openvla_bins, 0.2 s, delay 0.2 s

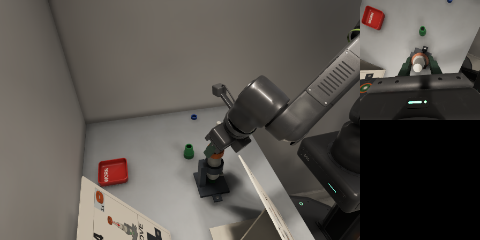R 93 72 694, -26 48 84, 78 -40 47, 44. Camera 652, 0 -76 -65

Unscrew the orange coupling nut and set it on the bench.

128 129 129 129 141 137 126
